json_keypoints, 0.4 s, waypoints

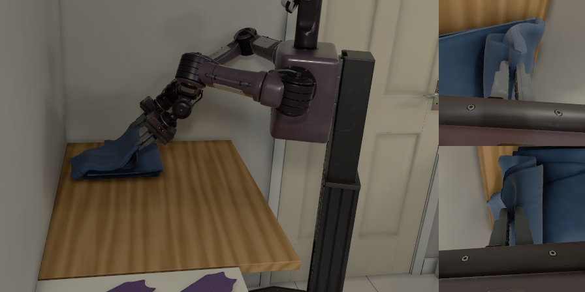R 672 -229 122, 71 17 -68, -64 -25 -73, 7. L 599 -42 122, 71 18 -69, 64 25 73, 7. Base. Camera 76 1598 813, 13 -92 -37, -99 -16 6
{"right": {"points": [586.3, -249.5, 203.7, 680.1, -225.2, 131.6, 663.0, -231.9, 112.1]}, "left": {"points": [514.1, -63.0, 203.9, 607.6, -38.5, 131.6, 590.0, -45.3, 111.7]}, "base": [0.0, 0.0, 0.000]}

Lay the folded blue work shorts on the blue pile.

{"right": {"points": [563.6, -258.3, 173.4, 655.8, -234.4, 99.3, 639.6, -240.6, 81.4]}, "left": {"points": [491.2, -71.1, 174.3, 582.8, -47.4, 99.5, 566.5, -53.7, 81.7]}}
